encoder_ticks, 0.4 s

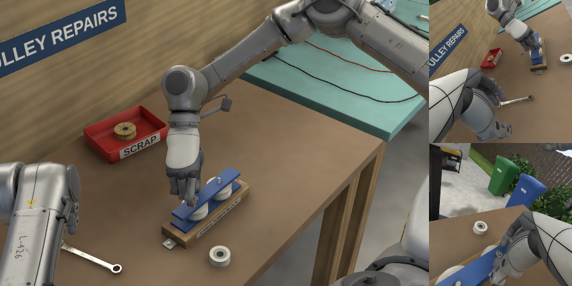R joints 103 34 -122 79 -8 58 79, 562 18 79, -14 -2 -99, -51 86 6, 12, tips 17 31 122, 18 71 124, 7 47 79, -11 43 70. L joints 66 87 -56 116 107 -55 -12, 594 319 178, 0 0 -100, -57 82 0, 43, tips 14 -21 134, 26 -80 135, 7 -81 135, -11 -43 71. Torso joints 670. Base. Camera 12 628 861, 50 -61 -61, -77 -64 1
3223,2439,655,2943,1958,2708,2942,12,17,31,122,18,71,124,7,47,79,-11,43,70,2802,3037,1410,3371,3264,1419,1915,43,14,-21,134,26,-80,135,7,-81,135,-11,-43,71,670,0,0,2048

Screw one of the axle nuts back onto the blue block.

3230,2246,642,2678,1812,3116,2559,12,17,31,122,18,70,124,7,47,79,-11,43,71,2803,3037,1410,3372,3265,1419,1916,43,14,-21,134,26,-80,135,7,-81,135,-11,-43,71,669,0,0,2048
